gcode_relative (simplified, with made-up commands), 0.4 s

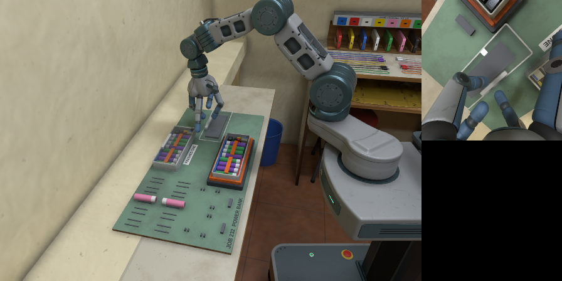R 509 -338 58, -15 4 -99, 96 -24 -15, 22, tips 0 -20 158, 126 0 136, 0 20 158, -20 0 125. Base. Camera 458 687 686, 4 -81 -59, -100 -2 -3

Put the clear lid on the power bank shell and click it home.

G91 G1 X0.3 Y-0.4 Z0.0 A0.0 B0.0 C0.0 S17.5
M100 (thumb) 0.0 1.9 0.0
M100 (middle) 0.0 -2.4 0.0
